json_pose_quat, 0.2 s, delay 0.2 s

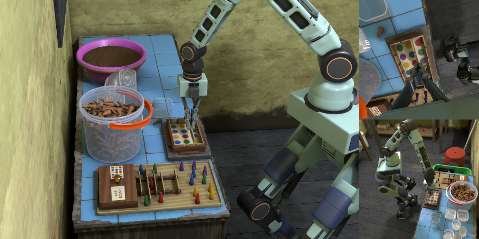R 341 -316 79, 2 3 -100, -93 37 0, 2. Base. Camera 1174 1014 1109, -43 -72 -54, -87 49 3
{"arm": {"position": [0.341, -0.316, 0.079], "rotation": [0.016, -0.563, 0.826, 0.009], "gripper": 0.002}, "base": [0.000, 0.000, 0.000]}

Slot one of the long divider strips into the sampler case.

{"arm": {"position": [0.341, -0.317, 0.071], "rotation": [0.017, -0.563, 0.826, 0.008], "gripper": 0.000}}
